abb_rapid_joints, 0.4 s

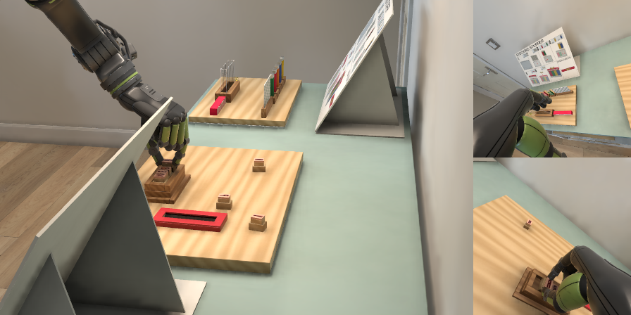R joints -12 119 -15 141 39 -58 115, 351 -390 71, 3 -3 -100, 83 -56 4, 5, tips 16 33 124, 16 61 125, 7 45 63, -10 42 56, -22 42 51. L joints 118 13 -82 101 83 -97 87, 425 -37 312, 0 0 -100, -100 0 0, 96, tips 15 12 123, 21 -106 124, 4 -106 125, -13 -107 122, -28 -104 102. Torso joints 350. Base. Camera 1 -1629 530, 34 88 -34, 93 -36 0
T_ROB_R: MoveAbsJ [-12.3,119.3,-15.1,140.8,39.0,-57.7,114.8], vmax, fine, tool0;
T_ROB_R: g_MoveTo 4.9;
T_ROB_R: Set_thumb [16.2,33.1,124.0];
T_ROB_R: Set_index [16.1,61.3,125.2];
T_ROB_R: Set_middle [6.8,44.7,63.2];
T_ROB_R: Set_ring [-10.4,42.3,56.1];
T_ROB_R: Set_little [-21.9,41.7,50.6];
T_ROB_L: MoveAbsJ [118.5,12.7,-82.1,101.0,83.0,-97.4,87.4], vmax, fine, tool0;
T_ROB_L: g_MoveTo 96.0;
T_ROB_L: Set_thumb [15.0,12.0,123.1];
T_ROB_L: Set_index [21.1,-105.7,124.2];
T_ROB_L: Set_middle [4.0,-106.2,125.3];
T_ROB_L: Set_ring [-12.5,-106.9,121.6];
T_ROB_L: Set_little [-28.1,-104.4,102.2];
Set_torso [349.8];
Set_base [0.0,0.0,0.0];

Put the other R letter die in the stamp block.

T_ROB_R: MoveAbsJ [-13.3,118.1,-15.2,140.6,37.5,-58.2,115.0], vmax, fine, tool0;
T_ROB_R: g_MoveTo 0.0;
T_ROB_R: Set_thumb [17.3,43.1,121.0];
T_ROB_R: Set_index [17.4,51.2,122.1];
T_ROB_R: Set_middle [6.7,44.7,63.1];
T_ROB_R: Set_ring [-10.6,42.5,55.9];
T_ROB_R: Set_little [-21.5,41.7,50.6];
